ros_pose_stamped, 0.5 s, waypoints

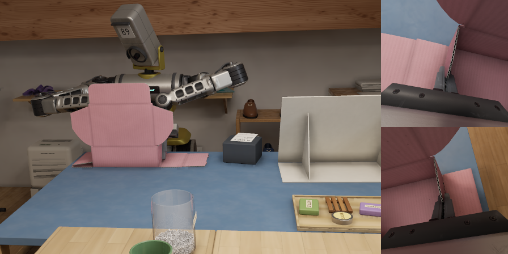R 461 -106 33, 50 2 -87, 4 -100 0, 3. L 454 132 20, 46 1 -89, 3 -100 0, 2. Base. Camera 2056 504 537, -96 -16 -24, -15 99 -4
right_pose: {position: {x: 0.4606, y: -0.1062, z: 0.0334}, orientation: {x: -0.965, y: -0.018, z: -0.260, w: 0.004}}
right_gripper: {position: 0.0026}
left_pose: {position: {x: 0.4544, y: 0.1321, z: 0.0201}, orientation: {x: -0.971, y: -0.015, z: -0.238, w: 0.003}}
left_gripper: {position: 0.0024}
base: {forward: 0.0000, left: 0.0000, turn_left: 0.000}

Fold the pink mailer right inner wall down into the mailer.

right_pose: {position: {x: 0.4606, y: -0.1066, z: 0.0350}, orientation: {x: -0.967, y: -0.020, z: -0.256, w: 0.004}}
right_gripper: {position: 0.0136}
left_pose: {position: {x: 0.4540, y: 0.1336, z: 0.0122}, orientation: {x: -0.972, y: -0.015, z: -0.235, w: 0.004}}
left_gripper: {position: 0.0000}
base: {forward: 0.0001, left: -0.0001, turn_left: 0.000}
